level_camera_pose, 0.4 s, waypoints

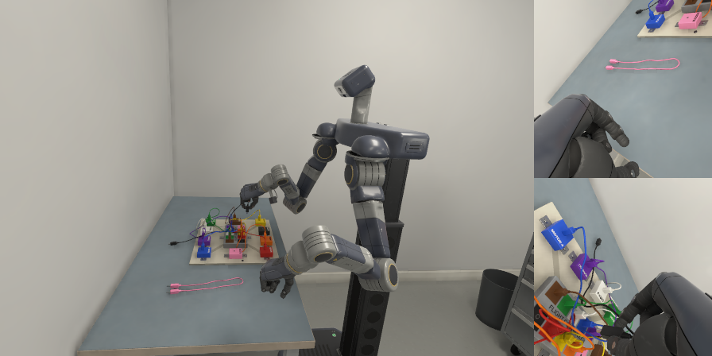R -62 477 1201, -10 84 53, -99 -5 -11, 2, tips 15 34 125, 16 57 126, 7 45 62, -10 43 56, -22 42 51. L 57 520 685, 6 99 12, 88 0 -48, 9, tips 14 -30 124, 15 -64 125, 6 -44 74, -10 -40 66, -21 -39 60. Base. Camera 1485, 1 27 96, 100 -5 0
R485619550490584553401495489002t500500500i500500500m500500500r500500500l500500500 L514630421506599512588500452009t500500500i500500500m500500500r500500500l500500500 B500500500

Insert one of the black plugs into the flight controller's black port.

R484636550490585552401496489000t501510497i502490496r500499500 L514630421506599512588500452008t500499500i499500500
